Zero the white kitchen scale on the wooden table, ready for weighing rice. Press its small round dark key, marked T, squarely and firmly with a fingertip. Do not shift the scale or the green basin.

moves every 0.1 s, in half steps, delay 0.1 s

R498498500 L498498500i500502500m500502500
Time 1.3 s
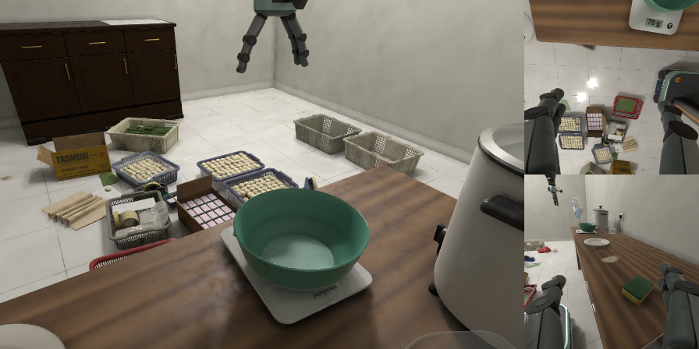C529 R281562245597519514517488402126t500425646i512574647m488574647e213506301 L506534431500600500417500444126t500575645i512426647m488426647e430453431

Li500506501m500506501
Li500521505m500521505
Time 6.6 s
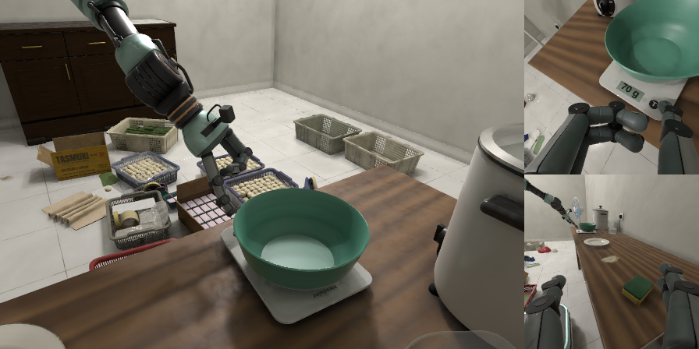C529 R281562245597520514517488402126t500425646i512574647m488574647e213506301 L496579385567573488456526414036t500575645i512522597m488522597e407494437

L504528499
L500522502
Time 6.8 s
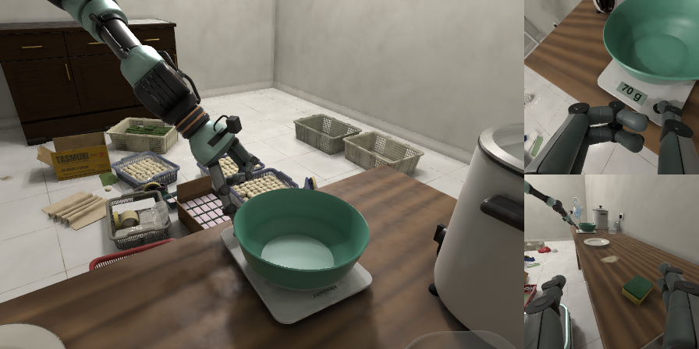C529 R281562245597520514517488402126t500425646i512574647m488574647e213506301 L498582385567573488456525414036t500575645i512522597m488522597e405498433

L498520502
L498518502
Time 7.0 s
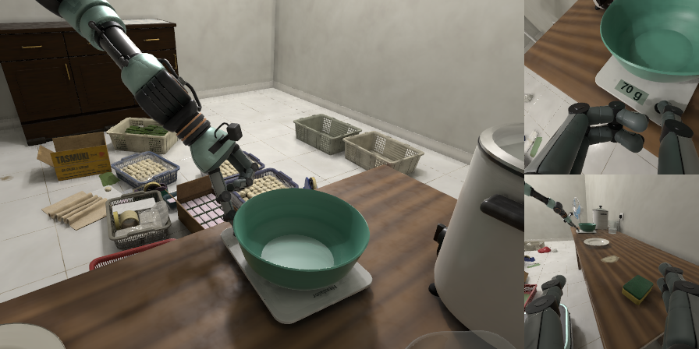C529 R281562245597520514517488402126t500425646i512574647m488574647e213506301 L498586385567573488456526414036t500575645i512522597m488522597e404501431

L498514500
L498514502
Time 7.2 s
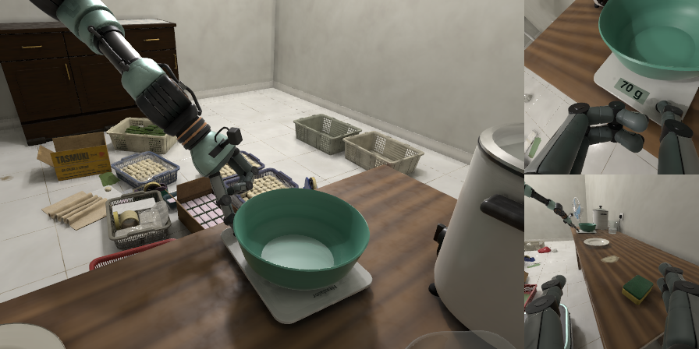C529 R281562245597519514517488402126t500425646i512574647m488574647e213506301 L498587385567573487456525414036t500575646i512522597m488522597e404502430

hold
L501500504
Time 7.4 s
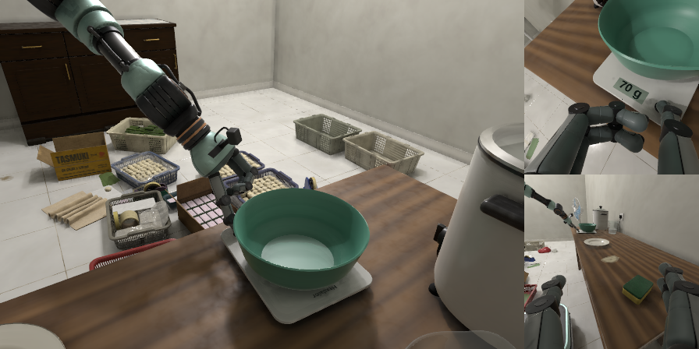C529 R281562245597519514517488402126t500425646i512574647m488574647e213506301 L498588385567573486456524413035t500574646i512522597m488522597e404502430

L501480504
L491458506
